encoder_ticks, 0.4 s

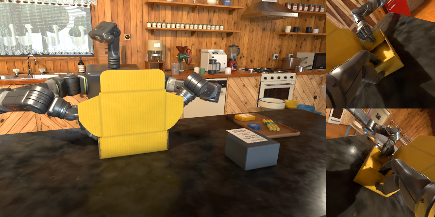R joints 94 50 -76 93 134 -58 -57, 510 -101 56, 2 41 -91, 2 91 41, 23, tips 15 28 124, 24 66 125, 6 66 125, -10 40 65, -21 39 59. L joints 91 46 -67 93 116 -72 -44, 510 121 45, 2 -16 -99, -3 99 -16, 4, tips 17 -39 122, 24 -58 125, 7 -59 125, -10 -43 56, -22 -42 51. Torso joints 176. Base. Camera 1272 -116 353, -92 29 -27, 30 95 1
3116,2619,1178,3107,3575,1385,1400,23,15,28,124,24,66,125,6,66,125,-10,40,65,-21,39,59,3086,2574,1283,3106,3363,1231,1545,4,17,-39,122,24,-58,125,7,-59,125,-10,-43,56,-22,-42,51,176,0,0,2048

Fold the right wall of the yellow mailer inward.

3124,2617,1171,3103,3562,1373,1409,1,17,45,118,23,58,123,6,56,122,-9,40,61,-20,40,55,3081,2572,1278,3102,3363,1229,1545,0,19,-54,116,22,-50,121,5,-51,121,-11,-42,56,-21,-42,51,175,0,0,2048
